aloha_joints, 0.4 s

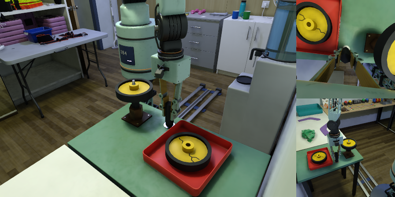R joints -53 50 122 0 8 -123, 416 505 71, 0 0 -100, -9 -100 0, 30. Torso joints 256. Camera 979 869 553, -65 -55 -53, -62 78 -5
[-0.918, 0.871, 2.128, 0.006, 0.146, -2.143, 0.17, 0.256]

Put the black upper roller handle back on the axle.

[-0.918, 0.816, 2.136, 0.003, 0.191, -2.153, 0.00, 0.256]
